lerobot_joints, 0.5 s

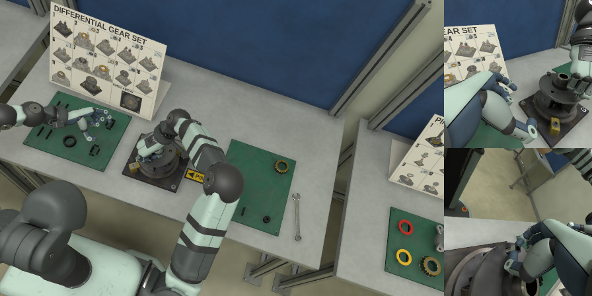R joints 129 8 36 90 -8 -59 -99, 435 7 994, 0 0 -100, -62 78 0, 4, tips 15 27 90, 15 49 91, 5 37 54, -8 36 48. L joints 132 75 52 123 28 -13 -26, 455 166 1044, -13 -73 -67, -98 18 0, 39, tips 12 -4 97, 13 -75 98, 6 -36 62, -8 -34 55. Torso joints 715. Base. Camera 33 -221 2039, 45 2 -89, 31 -94 13
{"right_j1.pos": 129.5, "right_j2.pos": 7.8, "right_j3.pos": 35.9, "right_j4.pos": 89.7, "right_j5.pos": -7.7, "right_j6.pos": -58.7, "right_j7.pos": -99.3, "right_grip.pos": 5, "right_thumb_x.pos": 14.5, "right_thumb_y.pos": 26.7, "right_thumb_z.pos": 89.7, "right_index_x.pos": 15.3, "right_index_y.pos": 48.6, "right_index_z.pos": 91.0, "right_middle_x.pos": 5.4, "right_middle_y.pos": 37.5, "right_middle_z.pos": 53.9, "right_ring_x.pos": -8.3, "right_ring_y.pos": 35.9, "right_ring_z.pos": 47.9, "left_j1.pos": 131.8, "left_j2.pos": 75.4, "left_j3.pos": 51.7, "left_j4.pos": 123.4, "left_j5.pos": 27.7, "left_j6.pos": -13.3, "left_j7.pos": -25.5, "left_grip.pos": 48, "left_thumb_x.pos": 12.3, "left_thumb_y.pos": -4.0, "left_thumb_z.pos": 96.7, "left_index_x.pos": 12.6, "left_index_y.pos": -74.9, "left_index_z.pos": 97.7, "left_middle_x.pos": 5.5, "left_middle_y.pos": -36.1, "left_middle_z.pos": 62.1, "left_ring_x.pos": -8.3, "left_ring_y.pos": -33.9, "left_ring_z.pos": 55.2, "t1.pos": 714.8, "forward.pos": 0.0, "left.pos": 0.0, "turn_left.pos": 0.0}

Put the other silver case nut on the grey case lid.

{"right_j1.pos": 128.8, "right_j2.pos": 7.9, "right_j3.pos": 35.4, "right_j4.pos": 90.5, "right_j5.pos": -7.5, "right_j6.pos": -56.6, "right_j7.pos": -98.8, "right_grip.pos": 0, "right_thumb_x.pos": 15.2, "right_thumb_y.pos": 29.2, "right_thumb_z.pos": 88.5, "right_index_x.pos": 15.4, "right_index_y.pos": 44.7, "right_index_z.pos": 89.0, "right_middle_x.pos": 5.4, "right_middle_y.pos": 37.5, "right_middle_z.pos": 53.9, "right_ring_x.pos": -8.3, "right_ring_y.pos": 35.4, "right_ring_z.pos": 48.3, "left_j1.pos": 131.8, "left_j2.pos": 75.4, "left_j3.pos": 51.7, "left_j4.pos": 123.4, "left_j5.pos": 27.7, "left_j6.pos": -13.3, "left_j7.pos": -25.5, "left_grip.pos": 49, "left_thumb_x.pos": 13.1, "left_thumb_y.pos": -3.8, "left_thumb_z.pos": 97.5, "left_index_x.pos": 12.7, "left_index_y.pos": -74.5, "left_index_z.pos": 97.6, "left_middle_x.pos": 5.6, "left_middle_y.pos": -36.1, "left_middle_z.pos": 62.2, "left_ring_x.pos": -8.3, "left_ring_y.pos": -33.7, "left_ring_z.pos": 55.2, "t1.pos": 714.8, "forward.pos": 0.0, "left.pos": 0.0, "turn_left.pos": 0.0}
